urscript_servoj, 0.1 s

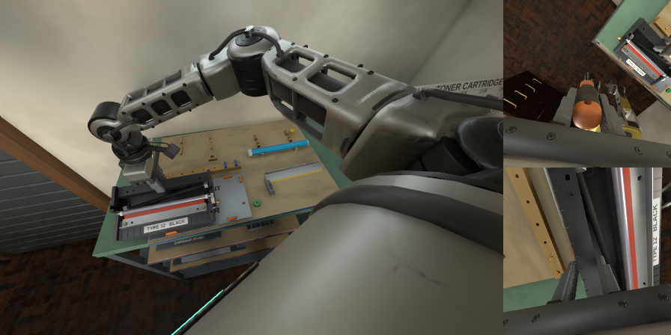R joints 91 9 -108 77 -85 73 3, 472 -2 95, 0 -1 -100, -91 42 -1, 29. L joints 122 61 -87 115 -62 110 -120, 337 249 370, 0 0 -100, 1 -100 0, 33. Torso joints 471. Base. Head -38 51. Camera 101 -46 498, 50 -38 -78, -61 -79 0
servoj([1.5963, 0.1503, -1.8873, 1.3488, -1.4798, 1.2776, 0.0472]) # right
rq_move(187) # right
servoj([2.1281, 1.0590, -1.5268, 2.0115, -1.0740, 1.9216, -2.0888]) # left
rq_move(179) # left
set_torso([0.471])
set_base([0.000, 0.000, 0.0000])
set_head([-0.6561, 0.8937])

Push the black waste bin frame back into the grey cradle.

servoj([1.5997, 0.1664, -1.8844, 1.3652, -1.4771, 1.2759, 0.0467]) # right
rq_move(212) # right
servoj([2.1290, 1.0589, -1.5263, 2.0132, -1.0730, 1.9216, -2.0870]) # left
rq_move(254) # left
set_base([0.000, 0.000, 0.0001])
